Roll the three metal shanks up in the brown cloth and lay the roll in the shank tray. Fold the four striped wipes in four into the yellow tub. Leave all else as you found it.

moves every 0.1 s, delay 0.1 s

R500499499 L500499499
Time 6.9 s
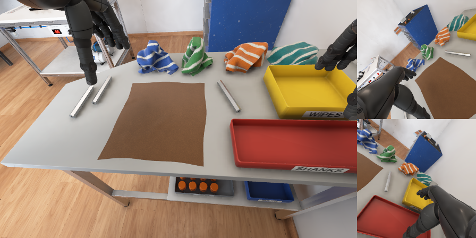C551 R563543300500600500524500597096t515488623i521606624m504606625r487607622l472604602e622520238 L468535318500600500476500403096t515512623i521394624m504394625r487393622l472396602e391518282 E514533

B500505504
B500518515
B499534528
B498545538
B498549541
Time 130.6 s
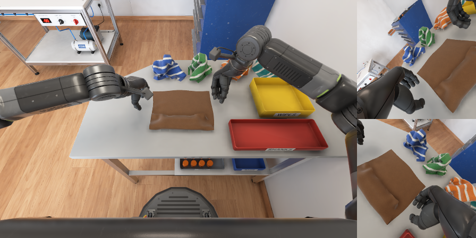C558 R541615346499588453473545585022t515528625i521566625m504565625r488566621l472567609e608570295 L469615342500600501472501404040t515481624i521426625m504426625r487425622l472424609e387565288 E500555

hold
hold
hold
R497501504503501500500t500495500i500504500m500505500r500505500l501505500 L505502505500499500500
R494504509508502500500t500491500i500509500m500509500r500509500l501510500 L509504512500498500500
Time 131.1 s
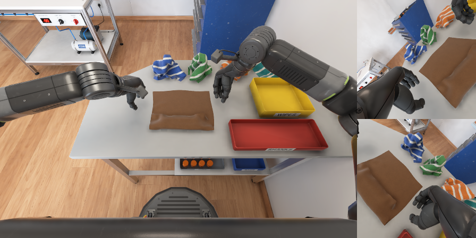C558 R543614346499591459475539588022t515528625i521566625m504565625r488566621l472567609e610570293 L465613341500600500473500404040t515481624i521426625m504426625r487425622l472424609e385564287 E500555

R491507514511503500500 L513508519500497500500
R489509517513503500500 L514509523501496500500
R488511518515504499500 L516511526501496500500
R488513518515504499500 L517512527501496500500e523506518
R488513518515504499500 L516513525501496500500
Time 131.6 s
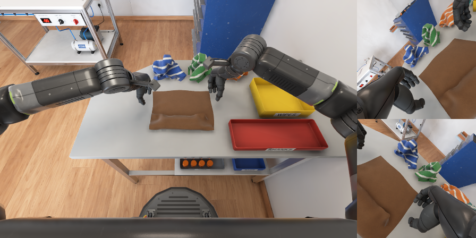C558 R539617353498597475479524595040t515520625i521574625m504574625r488574621l473577609e607573294 L471617350500600500478500402040t515481624i521426625m504426625r487425622l472424609e394568294 E500555

R488514517514504499500 L515513524501496499500
R490514514512504499500 L513515519501496499500
R492514511510503499500 L510514516
R496513506 L506514509501499500500
R498513502503501500500 L502513504
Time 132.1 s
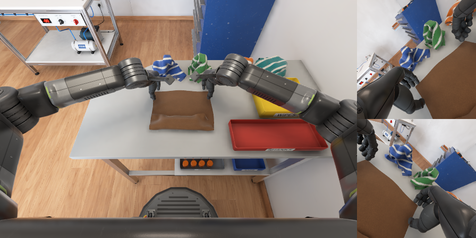C558 R533626363500600499486501599040t515520625i521575625m504574625r488575621l473577609e603579295 L479626363501600501485501401040t515481624i521426625m504426625r487425622l472424609e405572300 E500555

R499513500 L501513500
R499513499 L500512499
R500509499 L500509499
R501506499 L500506500
R500504499 L500504499
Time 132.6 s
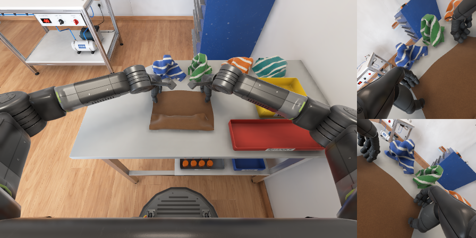C558 R533632364500600502487498599040t515520625i521575625m504574625r488575621l473577609e601582294 L480632364500600501485502401040t515481624i521426625m504426625r487425622l472424609e406576300 E500555

R500503499
L500502499
Rt501500500
hold
hold
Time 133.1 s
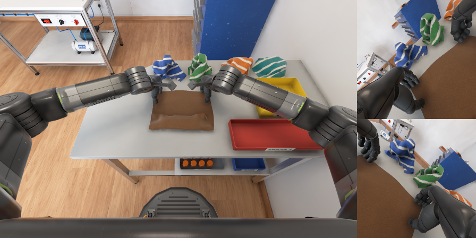C558 R532633365500600502487498599040t514519624i521575625m504574625r488575621l473577609e601583294 L480633365501600501485502401040t514481624i521426625m504426625r487425622l472424609e407576301 E500555

Lt501500500
Rt501505500i500495500m500495500r500495500l500495500 L499502498t501494500i500505500m500504500r500505500l500505500
R501503497 L499502497
R501503496i500495500m500495500r500495500l500495500 L499502496t500495500i500505500m500504500r500505500l500505500
R501503496t500504500i500495500m500495500r500495500l500495500 L500502496t500496500i500506500m500504500r500505500l500505500
R501503496t500504500i500495500m500495500r500495500l500495500 L500502496t500496500m500504500r500505500l500505500
R501503496i500495500m500495500r500495500l500495500 L499502496i500506500m500504500r500505500l500505500
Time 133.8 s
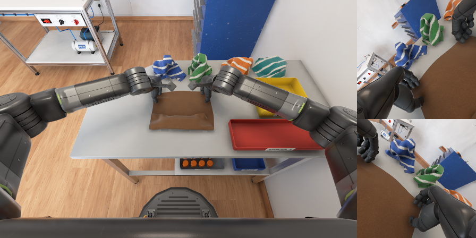C558 R533633364500600502487498599030t515523624i521568625m504568625r488568621l473571609e601583294 L480633364501600502485502401029t514476624i521432626m504431625r487431622l472430609e406576300 E500555

R501503496t501504500i500494500m500495500r500495500l500495500 L499502496t501496500i500506500m500504500r500505500l500505500
R501503496t501504500i500495500m500495500r500495500l500495500e503498499 L499502496t501496500i500506500m500504500r500505500l501506500
R501503495t501504500i500494500m500495500r500495500l500495500 L499502496t501496500i500506499m500504500r500505500l501506500
R501503496t501504501i500494500m500495500r500495500l500495500 L499502495t501496500i500506499m500504500r500505500l500506500
R501503496i500494500m500495500r500495500l500495500 L499502495t501496500i500505500m500504500r500505500l500505500
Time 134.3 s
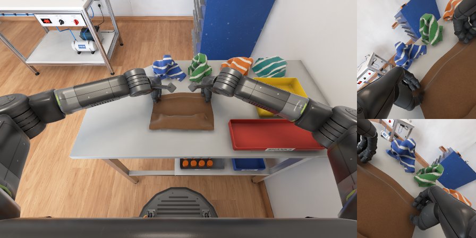C558 R533633363500600502487498599016t515529624i521560626m504560625r488560621l473563609e603582293 L480633362501600502485502401016t514470624i521441625m504437625r487439622l473439609e406577300 E500555

R501503496t500504501i500494500m500495500r500495500l500495500 L499502496t500497500i500504500m500505500r500505500l500505500
R500503495t500506500i500494500m500494500r500495500l500495500 L499502496t500497500i500504500m500505500r500505500l500506500e499498500
R500503495t500506500i500493499m500494500r500495500l500495500 L499502495t500497500i500505500m500505500r500505500l500506500
R501503496t501506499i500493498m500494499r500495500l500495500 L499501495t500497501m500505500r500505500l500506500
R501503496t501507499m500494499r500495500l500495500 L499502495t500496500i500505499m500505500r500506500
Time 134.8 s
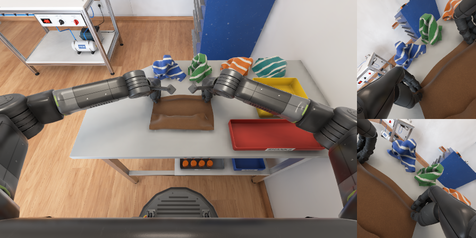C558 R533633361500600502487498599001t514536625i522551626m504552626r488552622l472555609e603582293 L479633361501600502485502401004t515465624i521448626m504444625r487447622l472448610e405576299 E500555

R501503496t501506499i499497499m500498499r500496500l500496500 L499502496t500495500m500505500
Rt502514496i498492497m501496498 Lt500494500m500505500
Rt503522492i498487495m501493497 Lt500499500i499503499m500506500
Rt503524490i498486494m501492496 Lt501491497i499508497m501503498
Lt502482493i498512495m501505497
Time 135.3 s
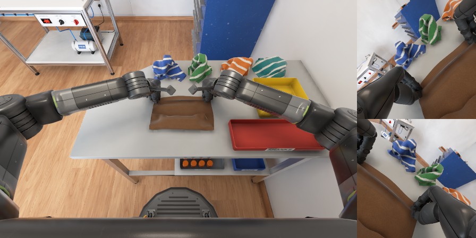C558 R533633360500600502487498599000t514538625i522550626m504551626r488547622l472549609e604583292 L479633360501600502485502401000t515462625i522449626m503450626r487453622l472451609e404576299 E500555

Ri498486494m501491496 Lt503474490i498515494m501506497
Lm501506497
Rm501492496
R502502498 L498501499
R502500498 L498499498500499501500m500505497
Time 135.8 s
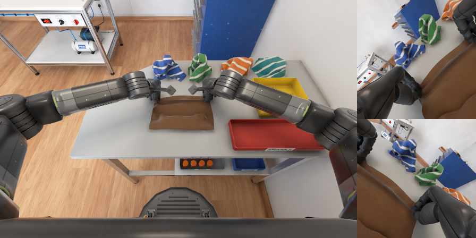C558 R533633360499600502487497599000t513538625i517550625m503550626r488547622l472549609e603583292 L479633360501600502485502401000t514462625i520449626m505452625r487453622l472451609e404576299 E500555

R502497497 L498496498
R502492497 L498492498
R502488496501500499500 L498488497
R502486496 L498486495501500501500
R502486495 L498486495
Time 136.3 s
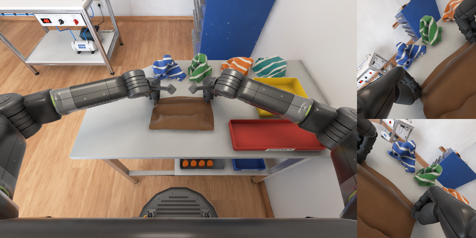C558 R533631359500600502487498599000t513538625i517550625m503550626r488547622l472549609e604582292 L479631359500600502485502401000t514461625i520449626m504451625r487453622l472451609e404575299 E500555

R502485495501500500500 L498485495502500501500
R502485493502500500500 L498485494502500500500
R502484491502500499500 L498484491502500500500
R502483488503499499500 L498484488503501501500
R502483486503499500500 L498484486503501501500
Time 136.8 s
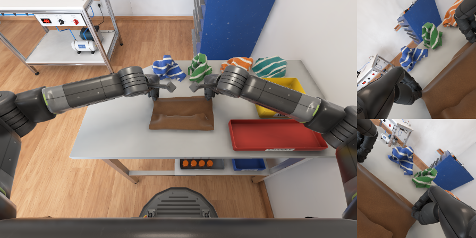C558 R533624356500600505487495599000t513538625i517550625m503550626r488547622l472549609e606580291 L479624356500600505485505401000t514461625i520449626m504451625r487453622l472451609e402573298 E500555

R502485486503499500500 L498485485503501500500e492493497
R502487488503499499500 L498486487503500500500
R501490491 L498490490
R501494494501500500500 L497495495501500501500
L498498498
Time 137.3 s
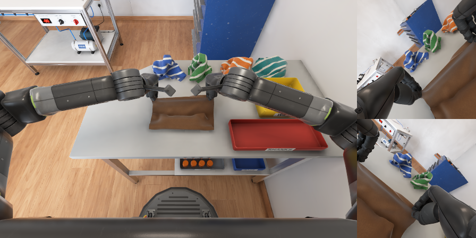C558 R533617351500600510485490598000t513538625i517550625m503550626r488547622l472549609e609578290 L479617350500600510484510402000t514461625i520449626m504451625r487453622l472452609e399571297 E500555

hold
L498499499500500500500
hold
L498499499
hold
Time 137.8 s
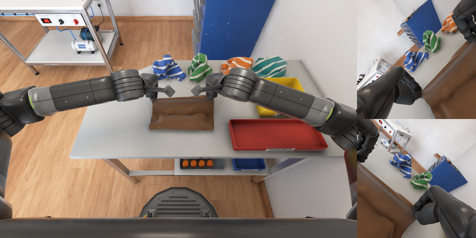C558 R533617350500599510485490598000t513538625i517550625m503550626r488547622l472549609e610578289 L479617350500599510483510402000t514461625i520449626m504451625r487453622l472452609e399571297 E500555

hold
R502497497501500499500 L499497497
R502496493 L499496493501500500500
R501494489502500499500 L499494489502500500500
R501494486502499500500e505495497 L499494486502501501500
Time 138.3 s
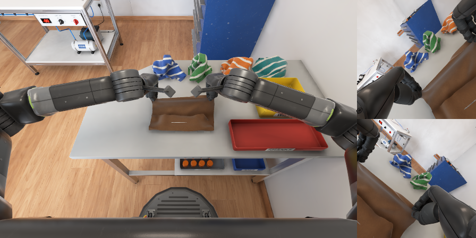C558 R533616349500599511485489598000t513538625i517550625m503550626r488547622l472549609e610578289 L479616349500599511483511402000t514461625i520449626m504451625r487453622l472452609e398571297 E500555

R500494484502499500500e506496496 L499494485503501501500
R500494482503499500500 L499494484503501501500
R500495482503500499500 L499495483503500500500
R501496482503500499500 L500496482503500500500
R501499482503500500500 L500499482503500500500
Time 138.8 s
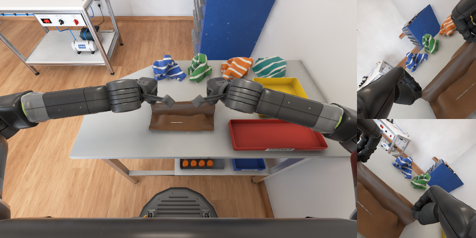C558 R532614342500599516484485597000t513538625i517550625m503550626r488547622l472549609e612578287 L479614342500599516482515403000t514461625i520449626m504451625r487453622l472452609e396571295 E500555

R500501482503500500500 L500501483503501500500
R500504482503500500500 L500504482503500500500
R500505482503500500500 L499506481503500500500e498505496
R501508481503500500500 L499508481503500500500
R500508483503500500500 L500508483503500500500
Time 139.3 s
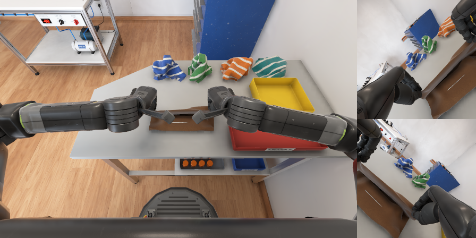C558 R532615333500598521484479596000t513538625i517550625m503550626r488547622l472549609e614581283 L479615333500598521482521404000t514461625i520449626m504451625r487453622l472452609e395574293 E500555

R500510485502500499500 L500510485502500501500
R500510487502500500500 L500510487502500501500
R500511488502500500500 L499511488502500500500
R500512488502499500500e502505493 L499512488502500500500
R500512490e502504494 L499512490
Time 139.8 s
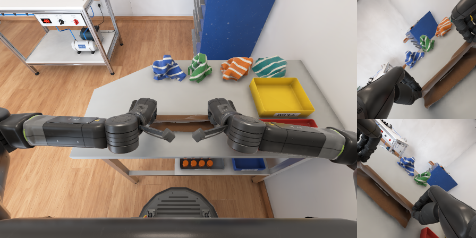C558 R532620326500597525484475596000t513538625i517550625m503550626r488547622l472549609e615585279 L479620326500597525482525405000t514461625i520449626m504451625r487453622l472452609e395579291 E500555

R501512491501500500500e502505493 L500512491501500500500
R501510493e501505494 L500510493501500500500
R501508495501500500500 L500508495
R500504497 L500504497
hold
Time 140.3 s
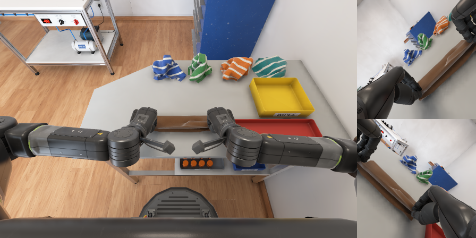C558 R532625322500596527483474595000t513538625i517550625m503550626r488547622l472549609e616587276 L479625323500596527482527405000t514461625i520449626m504451625r487453622l472452609e395583289 E500555

hold
L499499500
hold
R500500499 L499500499
R501501498499500500500 L500501498499500500500
R501502495497500500500 L500502495497500500500
R500502494496500500500 L500502494496500500500
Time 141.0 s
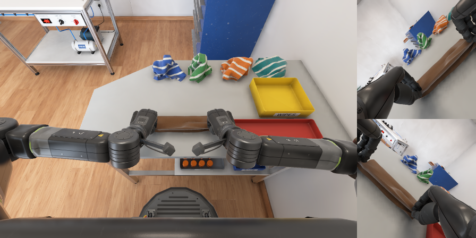C558 R532626321500596527483474595000t513538625i517550625m503550626r488547622l472549609e616588276 L479627322500596527482526405000t514461625i520449626m504451625r487453622l472452609e395583288 E500555

R500503493495500499500 L499502493496500500500
R500503493495500500500 L499502493495500500500
R500502493495500500500 L499503493495500500500
R500502494495500500500 L500503494495500500500
R500503495495500500500 L500503494495500500500e500496502
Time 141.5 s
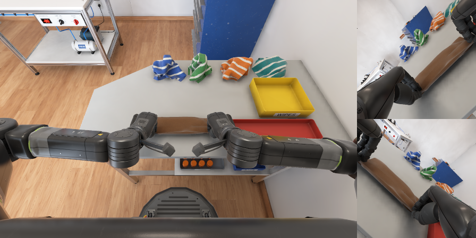C558 R532628318500598518483482597000t513538625i517550625m503550626r488547622l472549609e616588276 L479628318500598518482518403000t514461625i520449626m504451625r487453622l472452609e395583288 E500555

R500503495495500500500 L499503495495500500500e499496502
R500503494495500500500 L499503495495500500500
R500503495495500500500 L499504495495500500500
R501502496496500500500 L500502496496500500500
R501502497497500500500 L500502497497500500500
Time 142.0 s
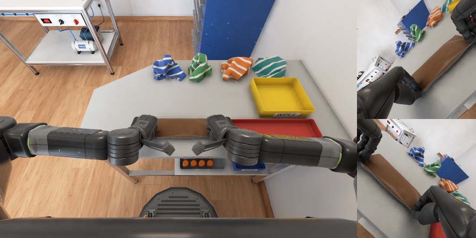C558 R532630315500600509483491598000t513538625i517550625m503550626r488547622l472549609e615588277 L479630315500600510482510402000t514461625i520449626m504451625r487453622l472452609e395582288 E500555

R501501498498500500500 L500501497
L499500499499501500500
hold
R500499499 L499499500
hold
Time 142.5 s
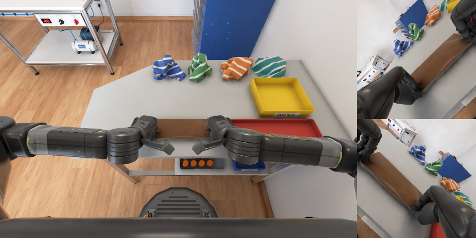C558 R532631314500600507483493598000t513538625i517550625m503550626r488547622l472549609e616587276 L479631314500600507481507402000t514461625i520449626m504451625r487453622l472452609e395582288 E500555

Lt503477490l500499500
Rt504517493i503491496m501497497r500504500l500503500 Lt503484493i500510496m500501498r500496500l500496500
Rt503504498i503502500m501505499r499511501l500507500 Lt501496498i501496500m500493500r500489501l499489501
Rt502495500i502511501m501510500r500509500l500514501 Lt501506499i501492499m500488500r499484502l500487500
Rt501493500i501510499m500511500r500511500l500509500 Lt501508500i501489500m500488501r500489500
Rt500492501i501509499m500507500l500506500 Li501492500m500493501l501494499
Rt500497501i501503500m500502500l501503499 Li500496500
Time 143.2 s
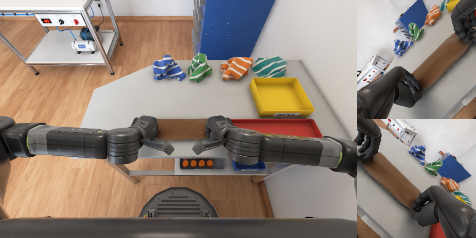C558 R532631314500600507483493598009t515535624i520558626m504559625r487558622l472561610e616587276 L479631314500600507481507402008t515465624i521442625m504441625r487439623l472439610e395582288 E500555

Rt500499500r500501500 Lt500501500i500500499
Li500501500
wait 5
L500500500
hold
hold
hold
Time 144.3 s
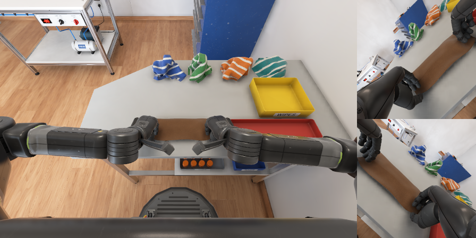C558 R532631314500600507483493598015t515532624i521561626m504561625r487562622l473564609e616587276 L479631314500600507481507402015t515468624i521439625m504438626r487438622l472436609e395582288 E500555

R500497499 L499497499499500500500
R500494499499500500500 L499494499
R501490498498500500500 L499490499499500500500
R501489498 L499489498499500500500
R501488499498500500500 L499488498498500500500
R501488499 L499488499498500500500
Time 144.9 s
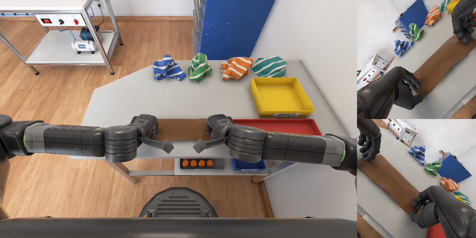C558 R533628313500600505483495598015t515532624i521561626m504561625r487562622l473564609e616586277 L479628314500600506481506402015t515468624i521439625m504438626r487438622l472436609e394581289 E500555

R502488501498499499500 L498488501497501501500
R504489502497498499500 L496488503497502501500
R507489505497496500500e508484500 L493488506497503500500
R509488508497495500500e512481499 L490488507497505500500
R511488510497494499500e513480497 L487488509497506500500
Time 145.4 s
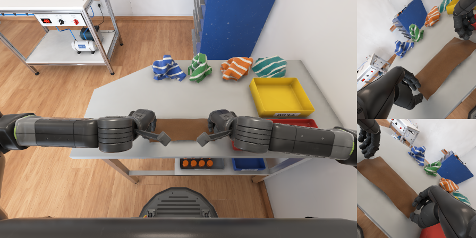C558 R534622314500600501480499598015t515532624i521561626m504561625r487562622l473564609e618582278 L477622315499600501479501402015t515468624i521439625m504438626r487438622l472436609e392576289 E500555

R512488510496493499500 L486489510497507501500
R513488511497492499500 L486489512497508501500
R513489512497491499500 L486490512497509501500
R513490512497492500500 L486489512497508501500
R511491511497493500500 L487490511497507500500
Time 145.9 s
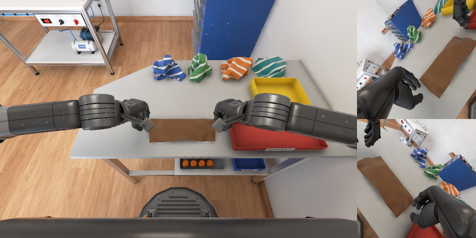C558 R541617319502600495468505595015t515532624i521561626m504561625r487562622l473564609e624572276 L470617320498600496466495406015t515468624i521439625m504438626r487438622l472436609e385568285 E500555

R510493509498494499500 L489492509498507500500
R508494507499495499500 L491494507499505501500
R505496504499497500500 L495497503499503501500
hold
L500499500
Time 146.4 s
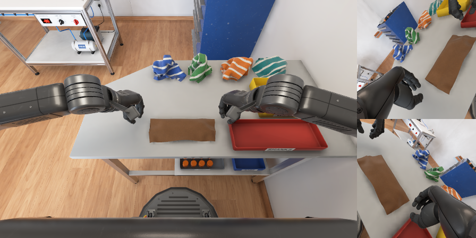C558 R545614323504600492459509591015t515532624i521561626m504561625r487562622l473564609e627568274 L465614324496600492457491410015t515468624i521439625m504438626r487438622l472436609e381563282 E500555

L500499500
hold
R497501497t500495500i500505500m500506500r500506500l500506500 L502501497t500506500i500494500m500494500r500494500l500494500e501498502
R493503493499501499500t500489500i500511500m500511500r500510500l500511500 L507503492499498500500t500511500i500488500m500489500r500490500l500489500
R487505488498503499500t500488500i500512500m500512500r500510500l500512500 L513505487498497501500t500511500i500488500m500489500r500490500l500488500
R484507485497504498500t500492500r500508500 L517508483496497501500r500493500l500493500
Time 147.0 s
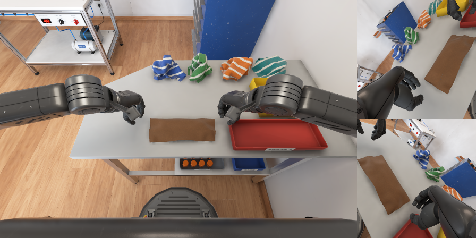C558 R544614322504600491459509591024t515527624i521566626m504567625r487567622l473569609e626569275 L466614323496600492458491410025t515473624i521433626m504433626r487433622l472430609e382563283 E500555

R482510483496504498500 L519510482496496502500
R482512483496504498500 L520511482497496502500
R482512485497503499500 L518512483497497501500
R484512487498502499500 L516513485497498501500
R488513491 L512513490498498501500
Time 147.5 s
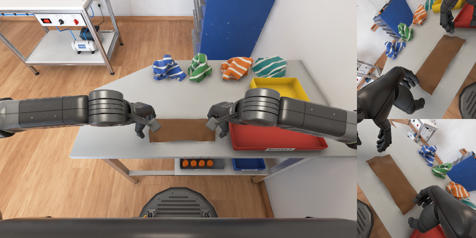C558 R535620314506599485466516593040t515519624i521574626m504574625r487575622l473577609e618575282 L475620314494599485464484408039t515480624i521426626m504426626r487426622l472424609e390569290 E500555

R492514495499501500500 L509513494
R494513498 L506513497
R496513499 L504513497
R497512499 L502512498
R499510499 L501510498
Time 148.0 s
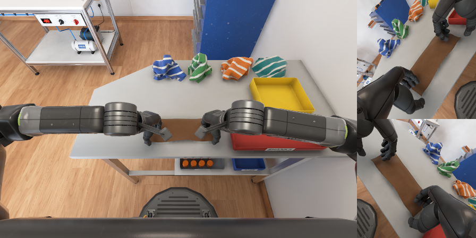C558 R531627312506598483467517593040t515519624i521574626m504574625r487575622l473577609e615580283 L480627311493598483466482408039t515480624i521426626m504426626r487426622l472424609e395574293 E500555

R499507499 L500508499e499501499
R500506499 L500506499
R500505499 L499504500
R501504499 L500504499
hold
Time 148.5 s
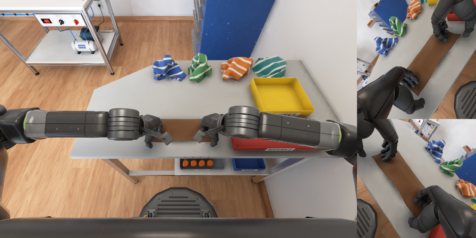C558 R531631312506598484467517593040t515519624i521574626m504574625r487575622l473577609e614582282 L480631311493598484466482408039t515480624i521426626m504426626r487426622l472424609e395576292 E500555

hold
R500500499
hold
Ri499500500
hold
R500501499 L500501499
Re500498502
R500501499i500501499 L500501498
R500502498 L500502498m500499500
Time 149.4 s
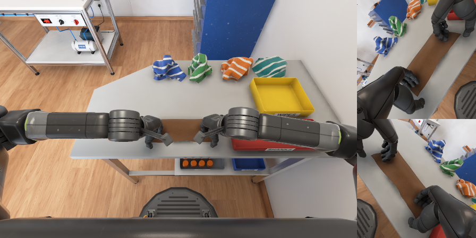C558 R531632312505599484467517593040t515519624i521574626m504574625r487575622l473577609e614582282 L480632311494598484466483408039t515480624i521426625m504426625r487426622l472424609e395577292 E500555

R500502496m499500500 L499502496
R500501494 L499502494
R500501491i501500501 L499502492
R500501490 L500502490i499500500
R501501489 L500502489
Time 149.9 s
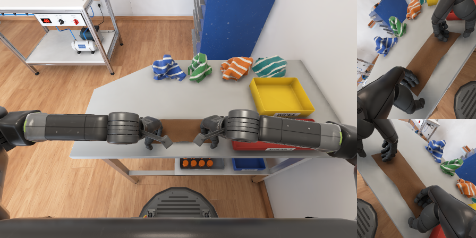C558 R531632310506599484467517593040t515519624i521575625m503574625r487575622l473577609e615582282 L480632309494599484466483408040t515480624i521426625m504426625r487426622l472424609e395577291 E500555

R501501489m501501500 L500502488
R500501488 L499502489
R500502489 L499502489i501500500
R500502490 L499502491
R500501492m500500501 L500502492
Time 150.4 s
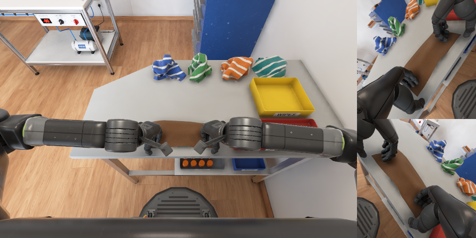C558 R531631305505599484467516593041t515519624i521575625m504575625r487575622l473577609e615583280 L480632305494599485466483408040t515480624i520426625m504426625r487426622l472424609e395578291 E500555

L500502494
R500502497
Ri499499500
hold
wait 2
R501498498 L499498499
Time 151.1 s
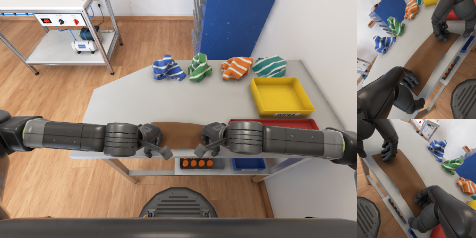C558 R531632304505599485467516593040t515519624i521574625m504574625r487575622l473577609e615584280 L480632303494599484466483408040t515480624i521426625m504426625r487426622l472424609e395579290 E500555

R501494498 L499494499
R501490500 L499490500
R501487501 L499487500
R502487501 L498486501e498489503
R503487502 L497487502
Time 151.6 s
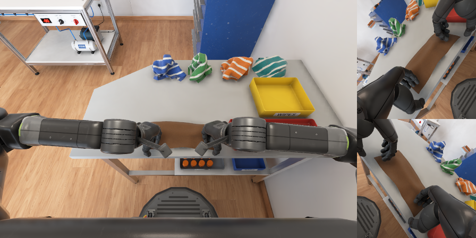C558 R531628303506599484467517593040t515519624i520574625m504575626r487575622l473577609e615583281 L480628302493598484466483408040t515480624i521426625m504425625r487426622l472424609e395577291 E500555

R504487504m500500499 L495487505500501500500
R506487508 L492488507
R509487511 L489487512501502499500
R511488513501500500500 L487487515
R512488515 L485487517501502500500
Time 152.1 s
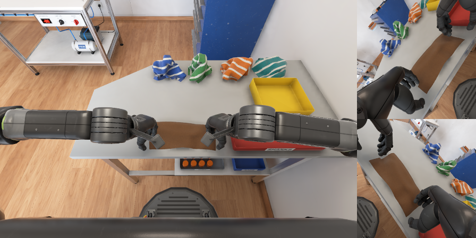C558 R534622307506599484467517593040t515519624i520574625m504575625r487575622l473577609e618578281 L476622307494599484464483408040t515480624i521426625m504425625r487426622l472424609e391572290 E500555

R513488517501500500500 L484488518501502500500
R514488518 L483489518501503499500
R514489517501500501500 L483489519501503499500
R513490516 L484490518
R512491515501500500500 L486491516501502500500
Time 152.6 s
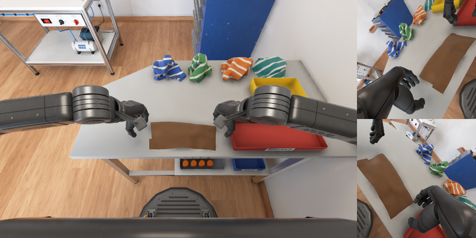C558 R541616316505599485467515593040t515519624i520574625m504575625r487575622l473577609e623572278 L468616316494599486460485410040t515480624i521426625m504425625r487426622l472424609e383565284 E500555

R510492513 L488493513501502500500
R508495510501500500500e505492497 L489495511501502500500
R505497506 L494497506
hold
L500499500
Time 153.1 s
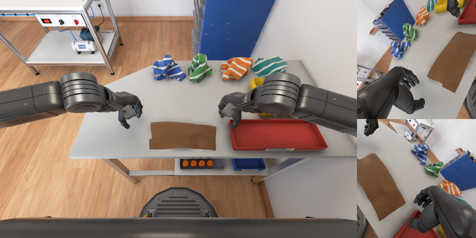C558 R545614321505599486467514593040t515519624i520574625m504575625r487575622l473577609e625569276 L463614322494599487457486411040t515480624i521426625m504425625r487426622l472424609e380562281 E500555

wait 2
R495503495502502501500t500505500i501496500m500496500r500495500l500495500 L507503495502497499500t500496500i500504500m500505500r500504500l500504500
R489507490504503501500 L514507490503495498500t500495500i500502500m500502500
R485511485505504501500i500497500m500496500 L520511486504493498500t500499500m500502500r500503500l500502500
R483513484505505501500t500505499i500497499m500499500 L522512485505491498500t500498500i500501500m500501500l500501500e515516514
R482515484505506502500t500500501i500499500m500499500 L524515484506491498500t500491498i500506499m500504499
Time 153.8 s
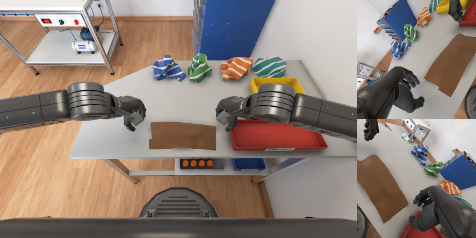C558 R543616319504599490469511595033t515523624i521570625m504571625r487571622l473573609e624572277 L466616320496599490461489409034t515477624i521428625m504428625r487429622l472427609e382566283 E500555

R481516484506506502500t500504499i500497500 L524517484506491498500t500499500i500501500m500501500
R483517485505505502500t500498500i500501500 L521518486505492499500t500492498i500504499m500503499
R486517487504504501500i500501500 L517517488504493499500t500504501i500499500m500499500
R491516492503503500500 L511516492
R495516495502501500500 L506516495501498500500i500498501m500499501
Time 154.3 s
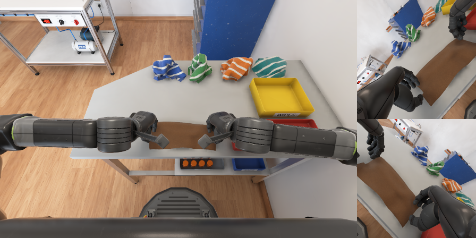C558 R533625311500600499479501598030t515525624i521569625m504570625r487570622l473572609e617583278 L478625312500600499477499403024t515471623i521432624m504431625r487429622l472427609e393578289 E500555

R498515499 L502515498501499500500
R500513499 L501513499
R500510500 L500510500
R500507500 L500507500
R500504500e500499501 L499504500
